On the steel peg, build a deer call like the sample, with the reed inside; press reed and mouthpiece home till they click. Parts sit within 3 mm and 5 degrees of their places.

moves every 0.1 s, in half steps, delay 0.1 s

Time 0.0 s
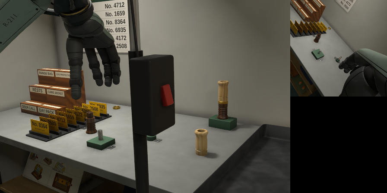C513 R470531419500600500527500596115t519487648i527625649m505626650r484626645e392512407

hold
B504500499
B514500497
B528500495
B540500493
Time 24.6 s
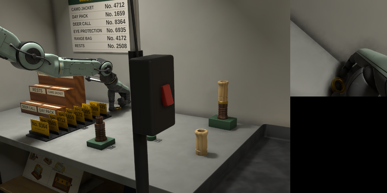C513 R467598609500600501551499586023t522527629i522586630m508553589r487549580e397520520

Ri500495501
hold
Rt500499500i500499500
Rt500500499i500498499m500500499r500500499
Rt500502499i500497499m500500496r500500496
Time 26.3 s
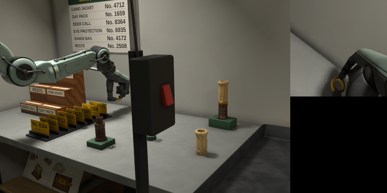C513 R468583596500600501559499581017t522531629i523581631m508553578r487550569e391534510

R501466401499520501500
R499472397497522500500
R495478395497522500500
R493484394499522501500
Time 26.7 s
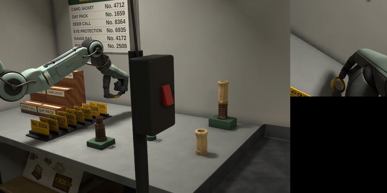C513 R468575575501600501570499571017t522531629i523581631m508553578r487550569e386544498

R492490393499520501500
R492494393497520503500
R492494393497520503500
R492496393499520501500
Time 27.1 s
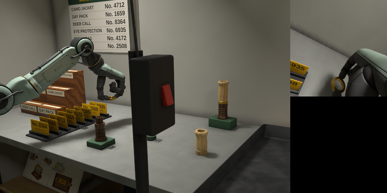C513 R466572552500600501581499559017t522531629i523581631m508553578r487550569e379552487

R490498391497520500500
R490498391497520500500
R490498391499520501500
R492496393499520501500
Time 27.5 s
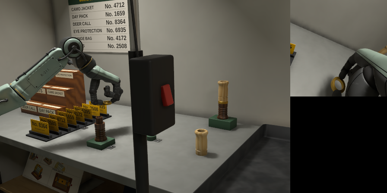C513 R463571529501600501589499546017t522531629i523581631m508553578r487550569e372557476

R492496393499518501500
R493494394497518500500
R495496404497516500500
R498502428499512501500
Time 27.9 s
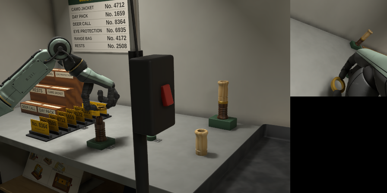C513 R461570505501600501594499533017t522531629i523581631m508553578r487550569e365560468

R499504453499508501500
R500504479
hold
hold
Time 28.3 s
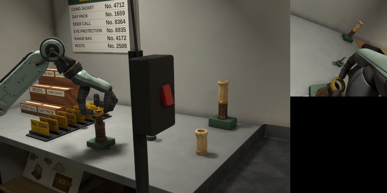C513 R461571494500600501596500527017t522531629i523581631m508553578r487550569e363561465

hold
R501506499501500499500
R501512499503500497500
R500514500
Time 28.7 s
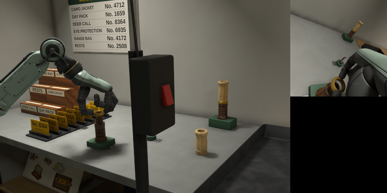C513 R461571494501600501596499527017t522531629i523581631m508553578r487550569e362561465

R500514500501500499500
R500520500
R500524500
R500520500
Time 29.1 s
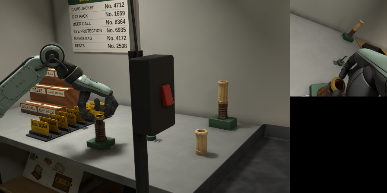C513 R461575494502600502596498527017t522531629i523581631m508553578r487550569e360561465

R500514500
R500508500
hold
hold
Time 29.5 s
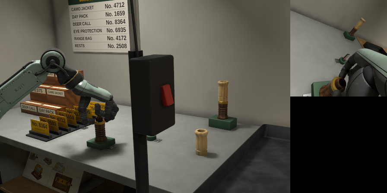C513 R461578494502600502596498527017t522531629i523581631m508553578r487550569e358562464

R500502500t501502500
Rt500501500i500499500
Rt500499500i500501500
R500498500
R500478500t500499500i500501500
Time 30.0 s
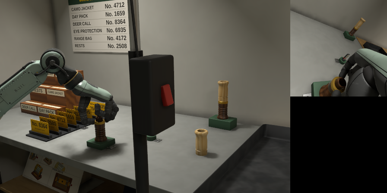C513 R461578494502600502596498527018t523530629i523582631m508553578r487550569e358562464

R501454501t500499500i500501500
R511448502500498500500t500497500i500504500m500500502r500499502
R524458503501494499500t499494500i499506500m500499506r500498506
R553470507504484498500t499496500m500500507r500499507
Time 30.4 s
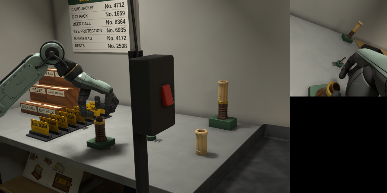C513 R462571494502600502596498528021t523528629i523584631m508553579r487550569e363561465

R578480512507474498500m500500507r500499507
R587494514508470497500m500500505
R583512516508468497500r500500503
R576524517510466498500m500500502
